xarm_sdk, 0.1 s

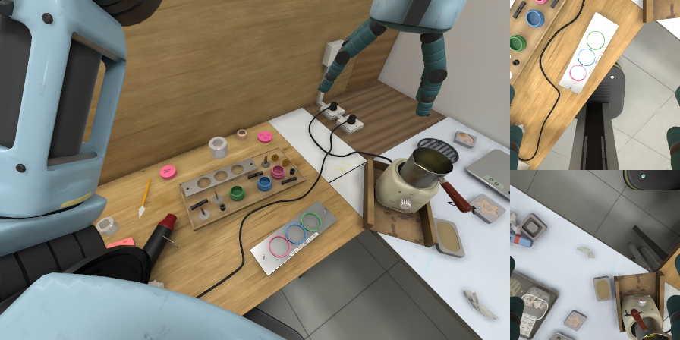R 270 -412 470, 0 0 -100, 0 100 0, 112, tips 19 -66 131, 19 66 131, -19 66 131, -19 -66 131. L 449 -1 463, 0 0 -100, 0 -100 0, 112, tips 19 66 131, 19 -66 131, -19 -66 131, -19 66 131. Base. Head 26 51. Camera 120 31 628, 56 27 -78, 44 -90 0
right.set_servo_cartesian([270.4, -411.5, 470.2, 179.9, -0.1, 179.9])
right.set_gripper_position(850)
right.move_thumb(18.6, -65.8, 131.2)
right.move_index(18.6, 65.7, 131.2)
right.move_middle(-18.6, 65.7, 131.2)
right.move_ring(-18.6, -65.7, 131.2)
left.set_servo_cartesian([448.8, -1.0, 462.9, -179.9, 0.1, 0.0])
left.set_gripper_position(850)
left.move_thumb(18.6, 66.1, 131.0)
left.move_index(18.6, -66.1, 131.0)
left.move_middle(-18.6, -66.1, 131.0)
left.move_ring(-18.6, 66.1, 131.0)
base.move(0.0, 0.0, 0.0)
head.move(25.8, 51.5)

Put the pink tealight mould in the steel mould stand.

right.set_servo_cartesian([271.1, -411.8, 469.9, 180.0, -0.1, 179.9])
left.set_servo_cartesian([451.3, -0.1, 459.5, -179.8, 0.1, -0.5])
left.move_thumb(18.6, 60.6, 131.0)
left.move_index(18.6, -60.6, 131.1)
left.move_middle(-18.6, -60.6, 131.0)
left.move_ring(-18.6, 60.6, 131.0)
base.move(0.2, 0.0, 0.0)
